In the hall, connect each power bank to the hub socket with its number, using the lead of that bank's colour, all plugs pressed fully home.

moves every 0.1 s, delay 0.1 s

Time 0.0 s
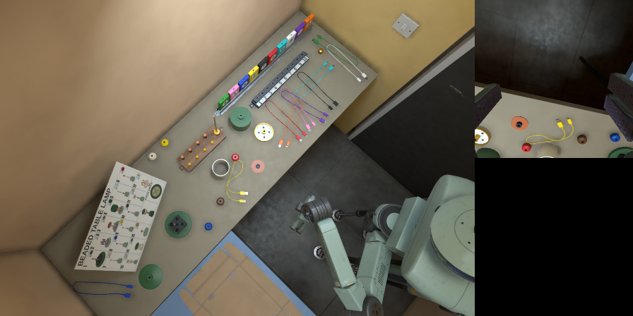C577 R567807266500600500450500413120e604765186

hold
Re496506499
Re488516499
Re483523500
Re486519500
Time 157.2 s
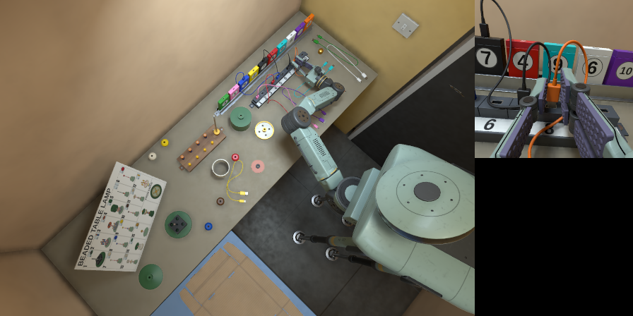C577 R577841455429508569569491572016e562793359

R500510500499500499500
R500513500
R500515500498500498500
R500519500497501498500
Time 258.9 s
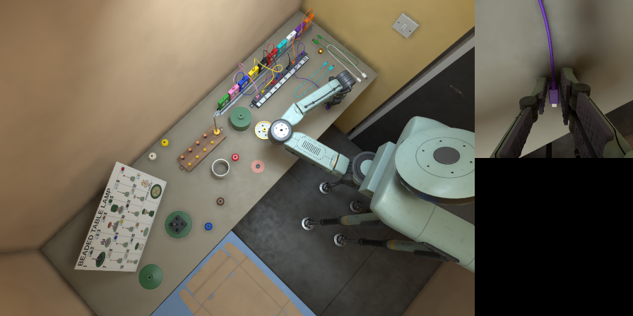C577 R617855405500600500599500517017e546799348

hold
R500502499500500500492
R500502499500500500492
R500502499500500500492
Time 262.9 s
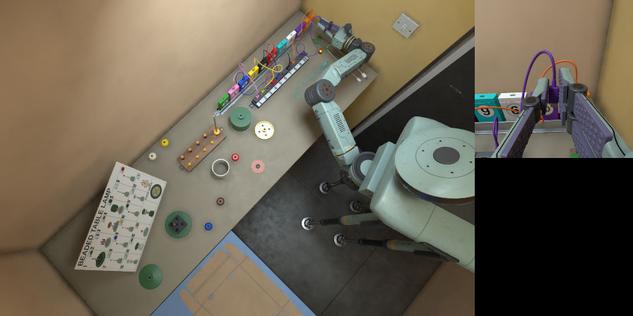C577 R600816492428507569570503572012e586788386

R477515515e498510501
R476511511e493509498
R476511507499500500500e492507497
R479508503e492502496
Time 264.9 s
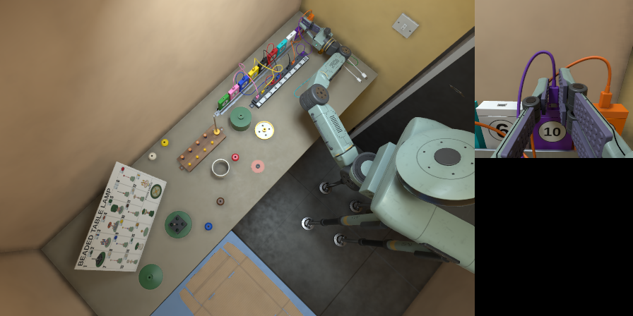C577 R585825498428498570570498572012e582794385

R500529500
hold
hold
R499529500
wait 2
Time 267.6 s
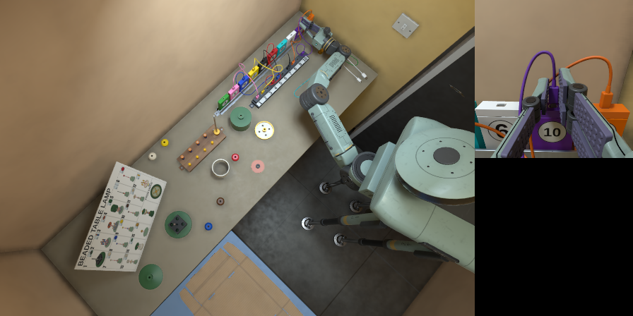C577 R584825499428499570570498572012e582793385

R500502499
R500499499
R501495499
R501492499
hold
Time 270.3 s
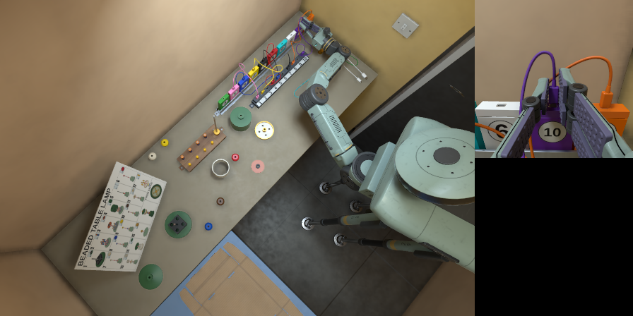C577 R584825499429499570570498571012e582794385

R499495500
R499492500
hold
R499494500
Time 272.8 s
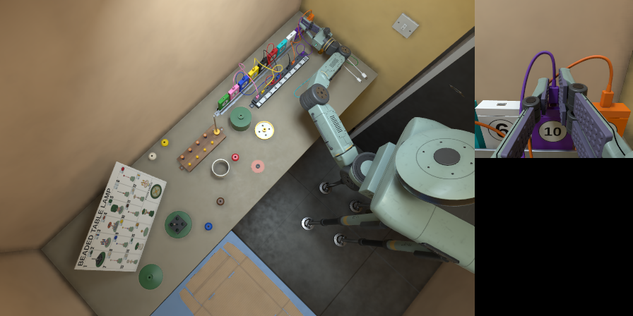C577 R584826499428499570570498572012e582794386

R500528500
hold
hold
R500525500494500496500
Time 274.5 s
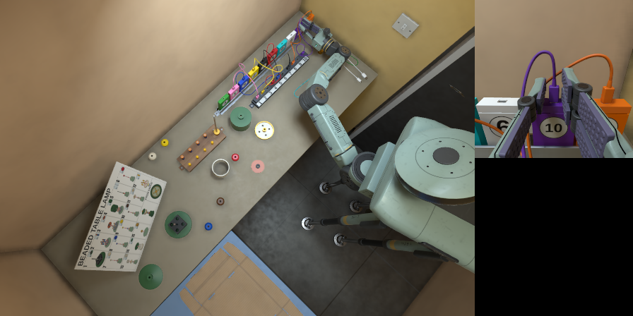C577 R584827498428500570570499572020e582794385

hold
hold
R501499500499500499500
R501498500497500499480
hold
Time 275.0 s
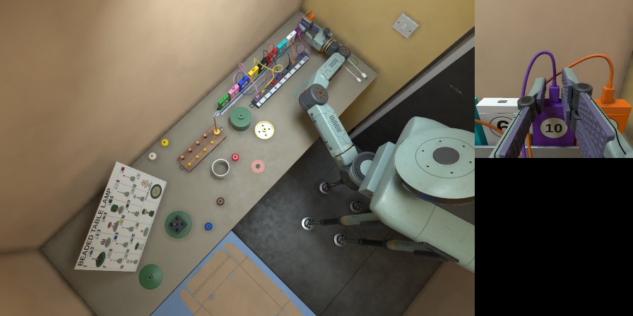C577 R584827498428501570570499572020e582794385

hold
hold
hold
hold
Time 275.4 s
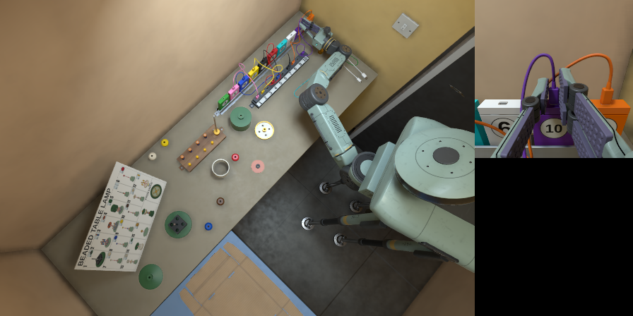C577 R585826498428503570570501572013e582793385

hold
hold
R500502500
R500507500499500499500
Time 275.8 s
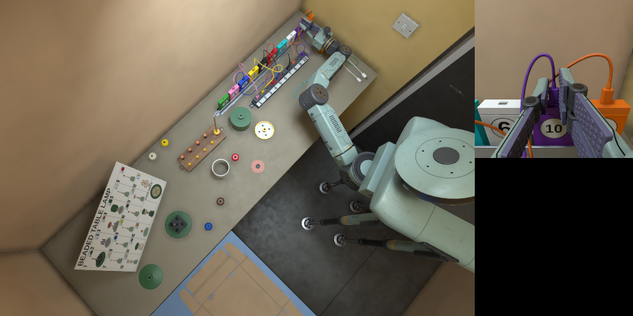C577 R585826498428503570570501572012e582793385

R500513500498500498500
R500519500497500497500
R500524500496500496500e501504501
R500525500e500504500
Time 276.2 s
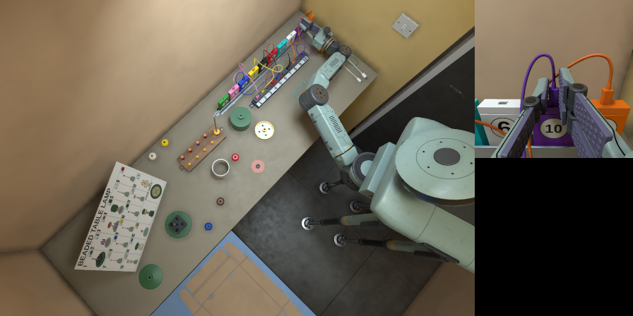C577 R585826498428502570570500572012e582794385

hold
hold
hold
R500512500496501498500
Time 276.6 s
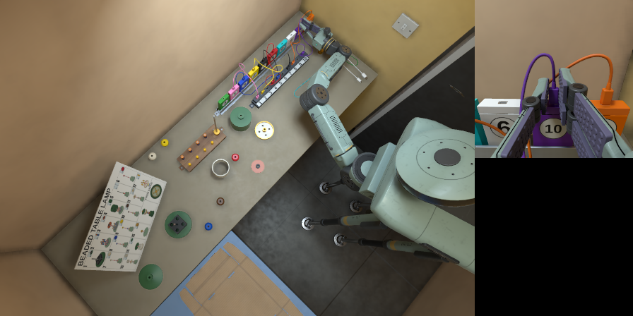C577 R585826498428501570570499572012e582794385

R500501500497501499500
R500499500
hold
R500499500
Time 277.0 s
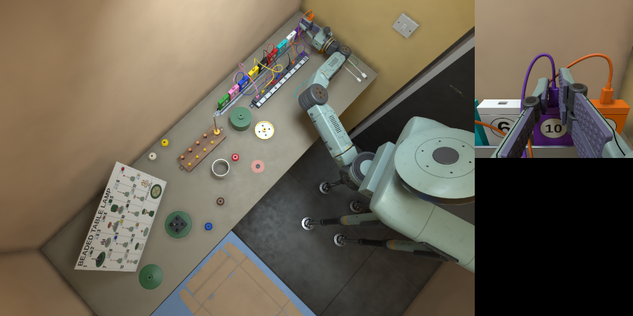C577 R585826498429504570570500571012e581793385

hold
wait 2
R500499500500500501512
hold
hold
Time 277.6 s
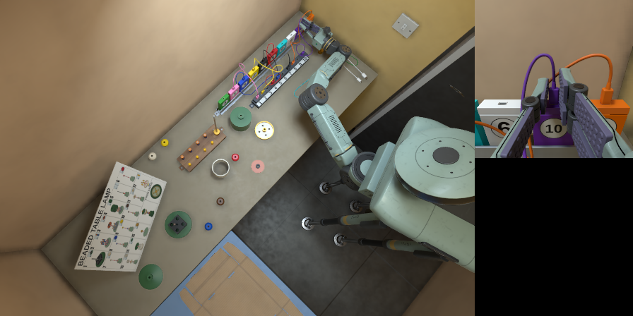C577 R585826498429503570570500571015e581792385

hold
hold
hold
R505499494
R514496485
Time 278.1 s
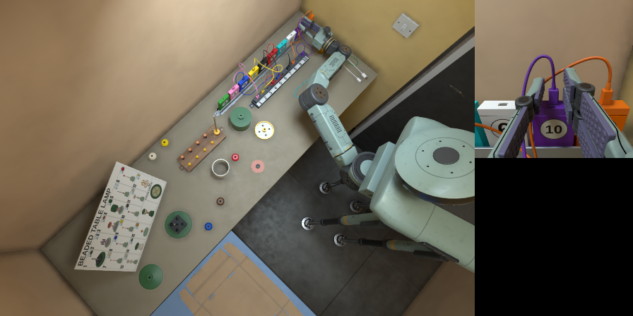C577 R585826498429503570570501571024e581792384

R518494482500499495503
R515495486501499488500e495493496
R512497489501499483500e493495495
R512497489501498481500e493497495
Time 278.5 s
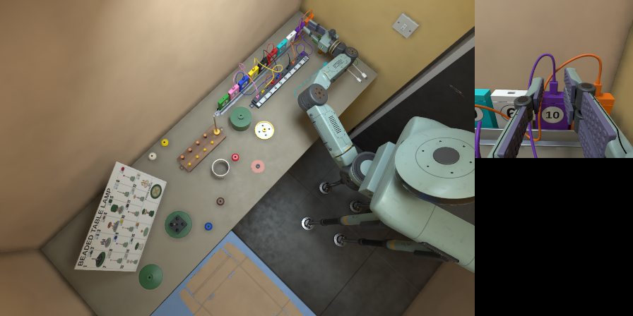C577 R592823491429511570569492572027e578789382

R511497489500498481500
R512496489500497481500
R511497489500496481500
R512497489500496482500
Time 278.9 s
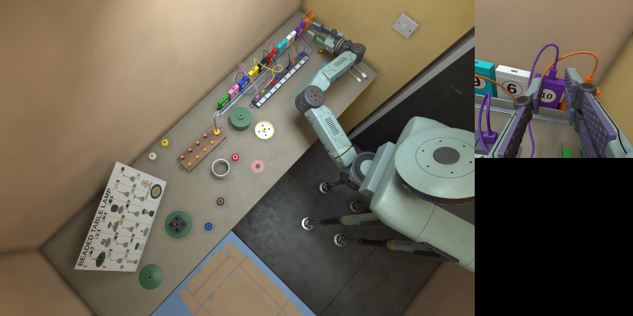C577 R597822486433531567561472574027e575789381

R511497489500495482500
R512497489500495482500
R512498489500494482500
R512499488500493482500
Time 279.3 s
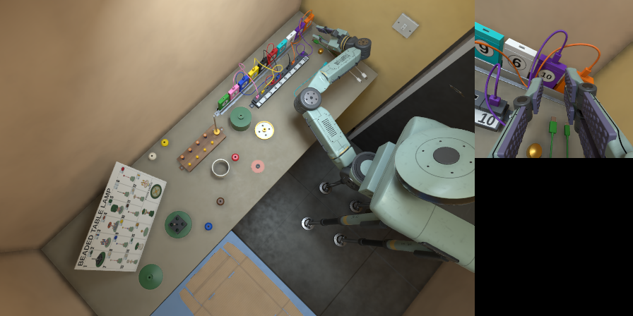C577 R602820481439549563546457578027e574792380

R512500488499493483500e501502501
R511501489498493483500e501502501
R512501489498492483500e502506502
R512503488498491483500
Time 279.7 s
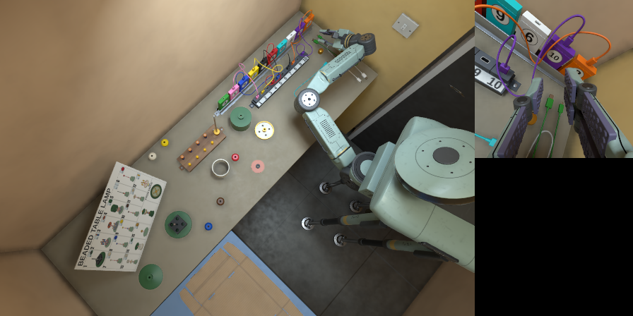C577 R607820476448565555524449583027e574794380

R512505489498491484500
R511507489497490484500
R511508489497490484500e503506503
R511509490497490485500e500498500
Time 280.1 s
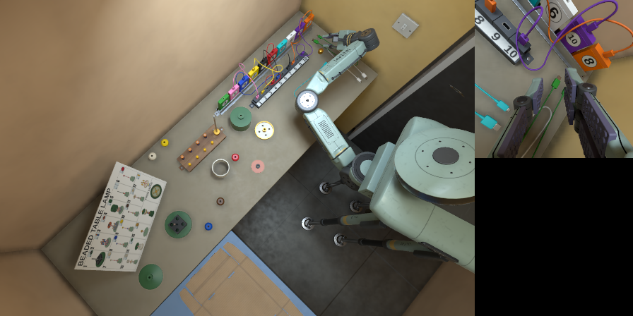C577 R612822471458577547502449586027e575797381

R510509490496490485500e499494499
R510511490495489485500e498496498
R509511490495489485500e498495498
R510511490495489486500e498494498
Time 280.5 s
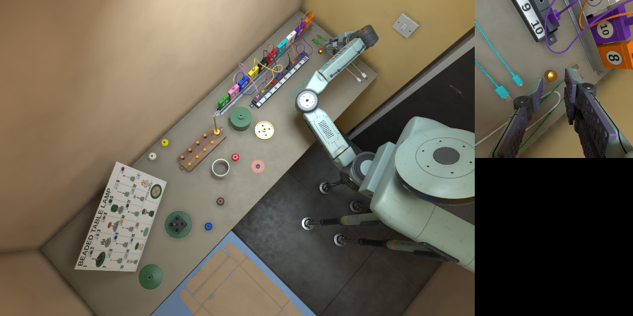C577 R616827467470588537477456587027e575796381

R509511490495488486500e499503500
R509511491494488487500e500511501
R509513491493488487500e502513503
R509512491493488487500e500504501
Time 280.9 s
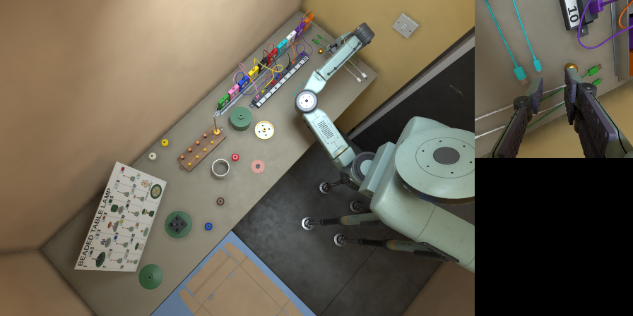C577 R621832462486596523451473583027e574799381

R509512491493487488500e498501498
R508511491492487488500e499506500
R507510492492489490500
R506508494494492492500
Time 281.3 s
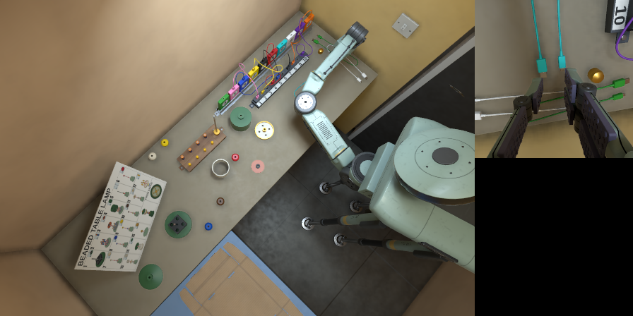C577 R625837458500599511432493573027e574801381

R504506496496495495500
hold
hold
hold
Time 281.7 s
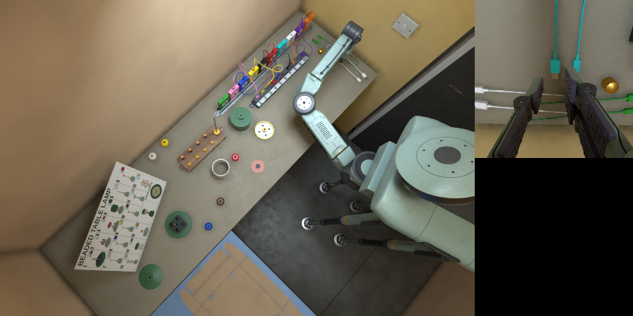C577 R626839457506600506428500569027e574803381

R494518495500501500500
R489534492
R491533494500501500500
R498524498
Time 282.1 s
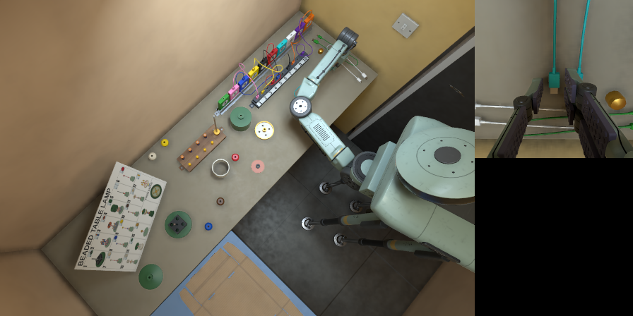C577 R623850454506600506428500570027e570810378

R501515500
R500508500
R499505500
R500503500
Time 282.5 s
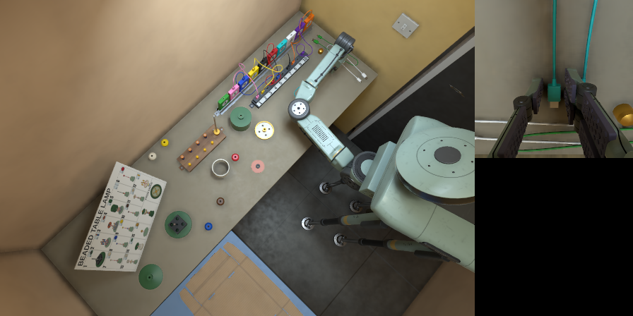C577 R623854454506600506429500570027e570812377

hold
hold
R500502500500500500473
hold
hold
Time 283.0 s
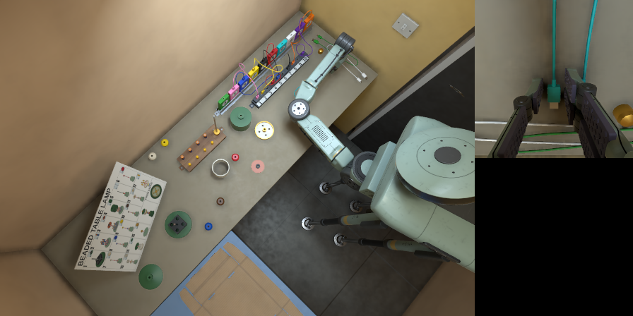C577 R623854454505600506429499570024e570812377

hold
hold
hold
hold
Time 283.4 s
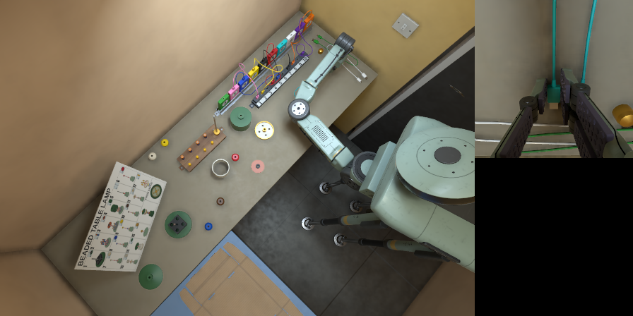C577 R623854454505600506429499570016e570812377

hold
hold
hold
R501493499e499493500
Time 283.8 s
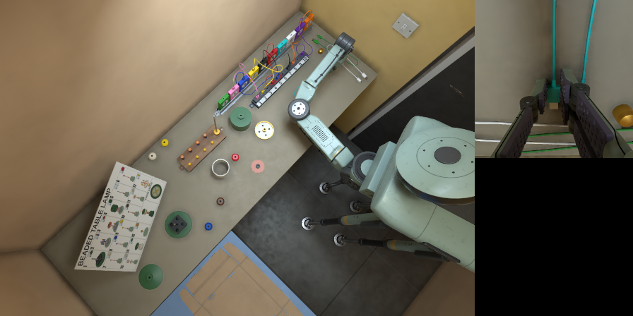C577 R623854454505600506429499570016e570812377

R501483499
R500472500
R500468500501501501500
R498473499504506505500
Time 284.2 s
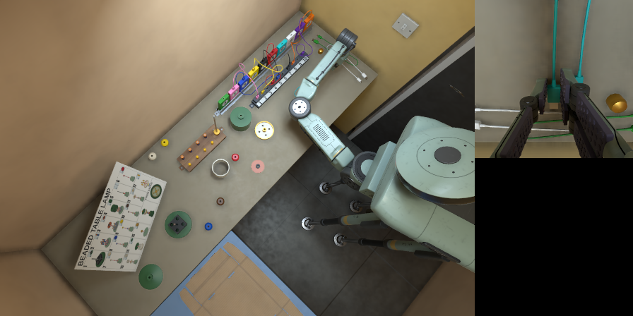C577 R623844454505600507429499570016e571806378

R496481497507511509500
R495485496508512511500
R495486496507512511500e495483496
R495486496507513512500e494481494
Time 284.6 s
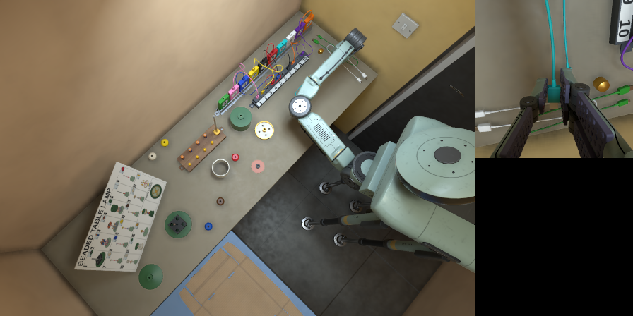C577 R621836453492598518444481580016e568800376

R495485495507513513500
R495485495506513513500e495481494
R495485496505512513500e495471492
R495486496505512514500e497470492
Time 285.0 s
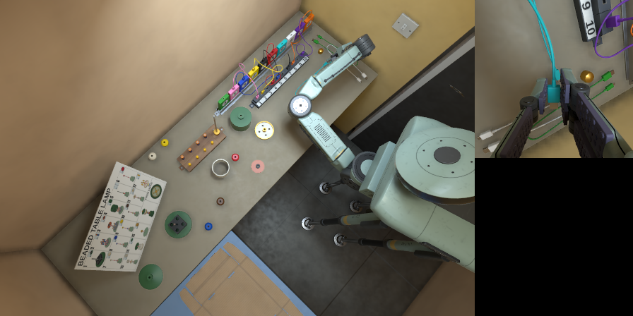C577 R619831451480594529463465586016e566794374

R494486495504512514500e498478493
R492486496504511514500e498482493
R491487496504511515500e498483493
R490489495503511516500e498482492
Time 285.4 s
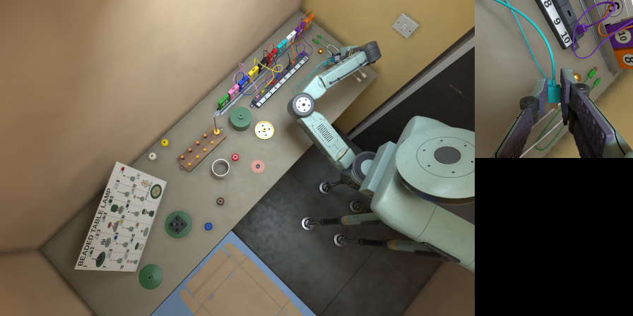C577 R616824449464584542491453588016e565781370

R488491495503510515500
R486494496503510516500
R485498497502509516500
R485502498502509517500e496494493
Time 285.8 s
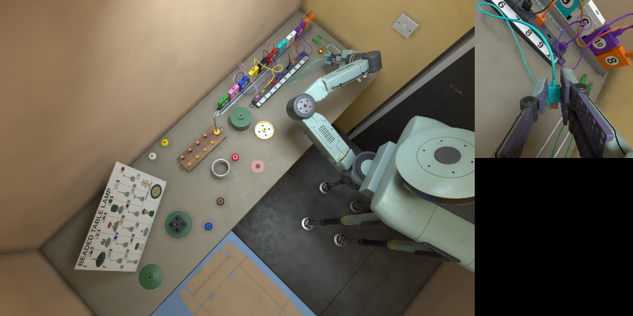C577 R611821447454573550513450585016e564776367

R485504499502509517500e496498495
R485505499501508517500
R485506500501507517500
R486506502501507518500
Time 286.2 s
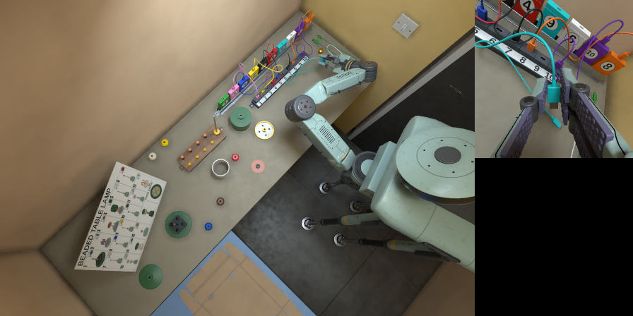C577 R603823447443557559539455580016e562773364

R486506503500507518500
R487507504500506518500
R488507506500505518500
R488507507499505518500
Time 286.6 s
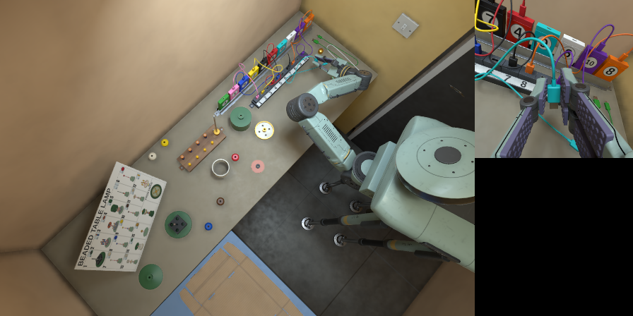C577 R597826449435539565558469576016e565770365

R489507508499504518500
R489507509500503519500
R491507509500503519500e510506512
R491507509499502519500
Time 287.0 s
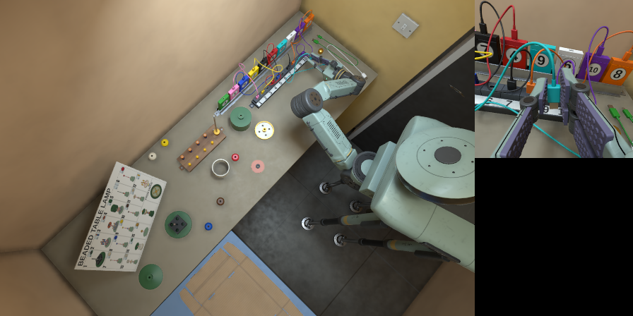C577 R593829452431523568567485573016e568770369

R490507509499501517500e506511511
R489509511499501510500e498518506
R486512513e493517501
R486512513500501501500
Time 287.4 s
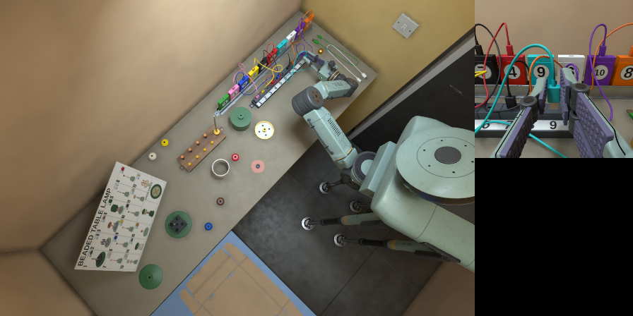C577 R588834458428510569569500572016e569777373

R487512512
R490512509
R494509506
R498505503
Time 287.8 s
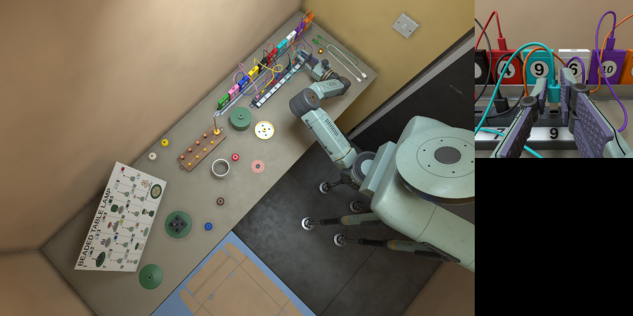C577 R583838462429509570570500571016e569781373

hold
hold
R500501499
R500502499501499500500
R500504500
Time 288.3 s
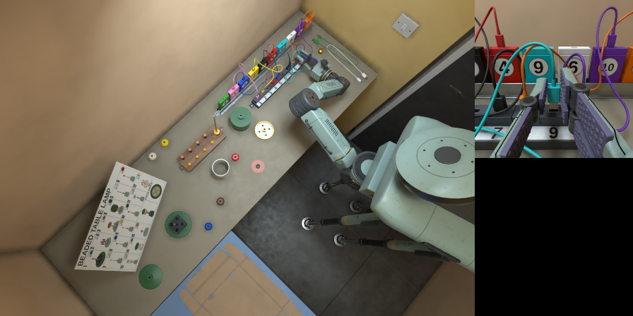C577 R583839462429509569570500572016e569781374

R500505500
R500505500
R499503500
R500505500
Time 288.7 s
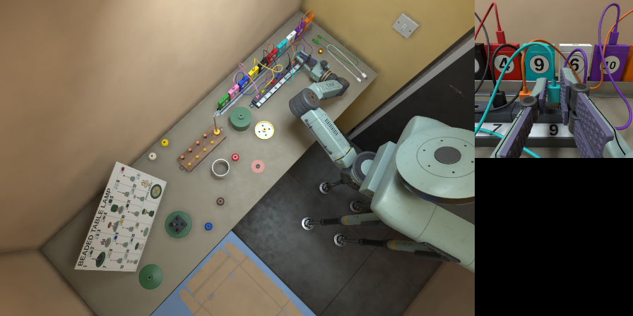C577 R583841462428508569569500572016e569783374

R501508499499500499500
R501511499498500499500
R501513500497500498500
R501514499
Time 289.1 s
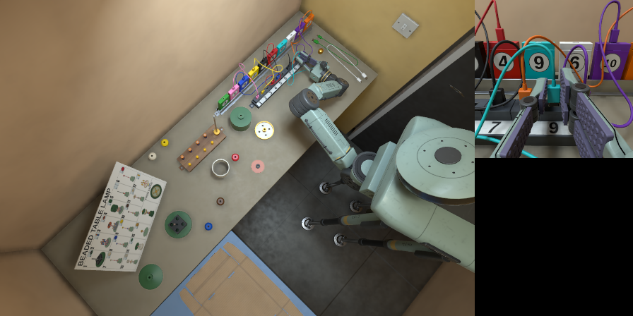C577 R583842462428507569569500572016e569784375

R501517499
R501520499496501497500
R500522499495501496500
R500522499
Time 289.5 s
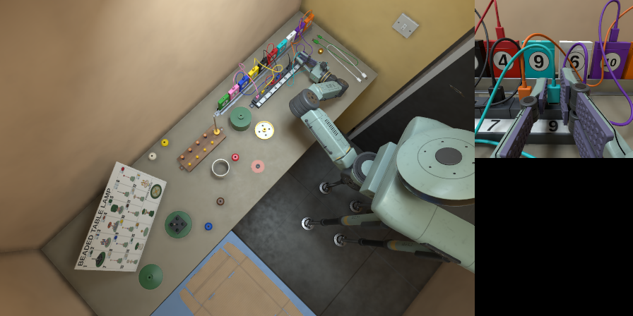C577 R583843462428506569570499572016e569786375

R500519499495500496500
hold
hold
R500509499496500497500
R500501499497500499500e500493498
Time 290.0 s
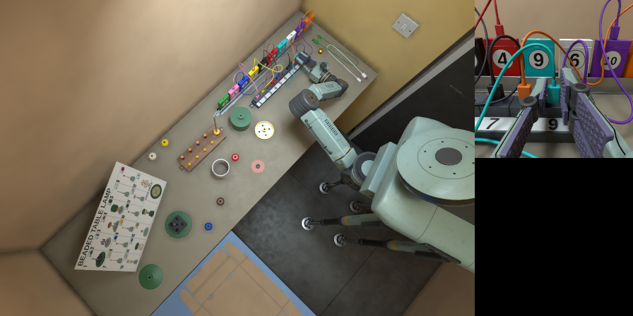C577 R583843462428507569569499572016e569786375

R501500499e501493499
R501499499
hold
R501499499499500500500
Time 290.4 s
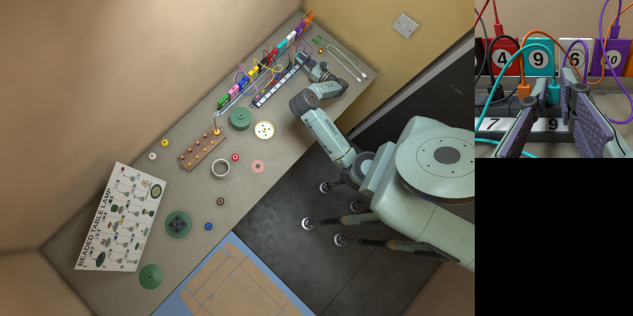C577 R583843462428508569569500572016e569784375

R501499499499500500511
hold
hold
R499501500500500500500
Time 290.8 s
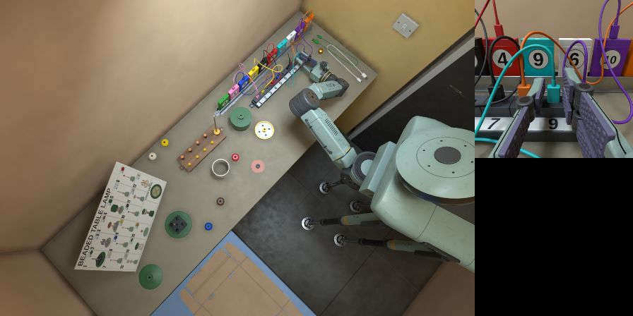C577 R583843462428509569569500572027e569784375

R501500498
R509497490
R517495483500500499497
R516494485499499492500
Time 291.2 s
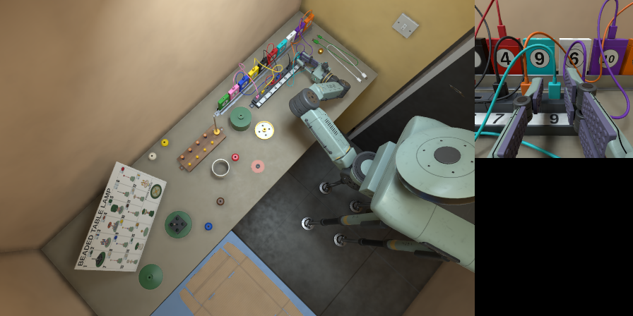C577 R587842458429509569570500572027e569784375

R510493491499498485500
R508493493499498481500
R508494493499498481500e489496488
R508495494498497482500
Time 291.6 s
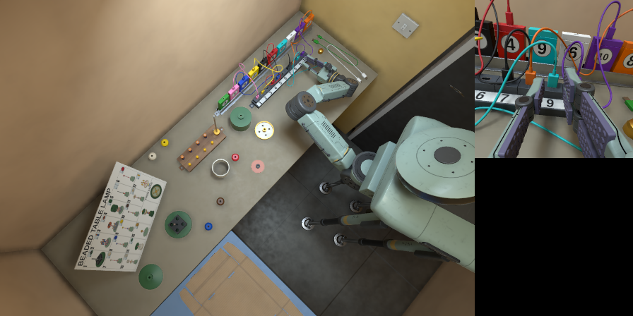C577 R591839454432529567565483574024e564782370

R508494494498496482500
R509495494498495482500
R510496496498495482500
R511496499498494482500
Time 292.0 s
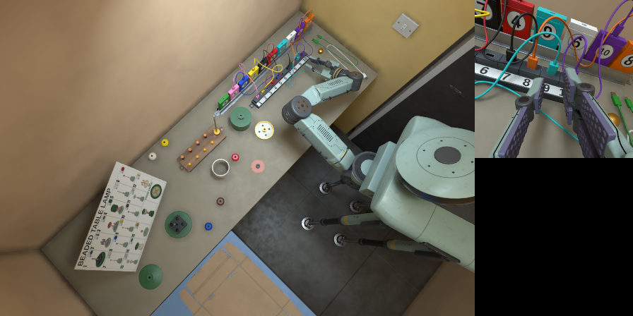C577 R596837451438549561554469579024e560784366

R511497500498493482500
R512499502497493483500
R512501504497493484500
R512502505497492483500e504508506
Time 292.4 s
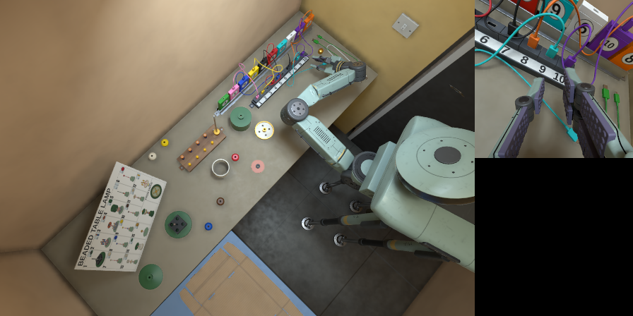C577 R601836452447567552535461585024e560789367

R511502506496492484500e504508506
R511501506496492484500
R511502506496491484500
R511502506495490485500
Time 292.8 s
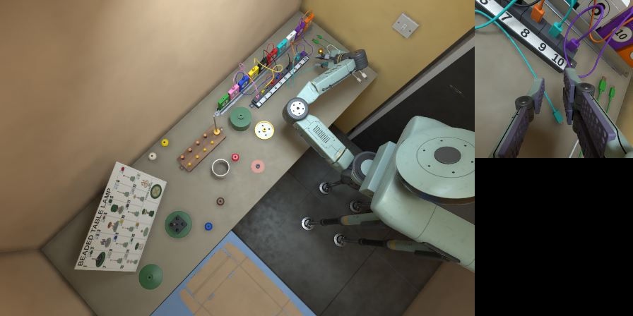C577 R606837455460581542513460591024e562793370

R511503507494490485500
R510503507495490486500
R510503507495490486500
R511502507494490486500
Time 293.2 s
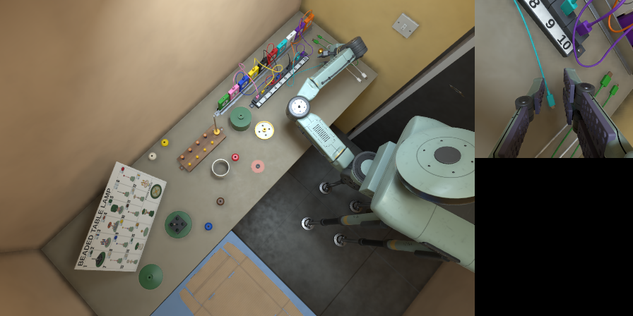C577 R610838457472591530493467594024e565797374

R511502507493489486500
R510502507492488487500
R511503507492488488500e515503511
R511503507492489488500e514502510
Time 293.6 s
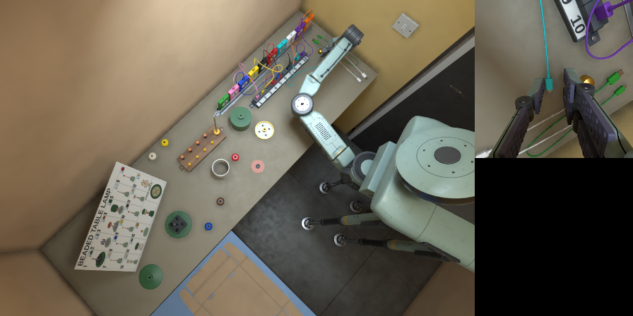C577 R615839461489598514469484594024e573801380

R510501506492489488500
R508501505493491491500
R506502504495494494500
R503501502497496497500
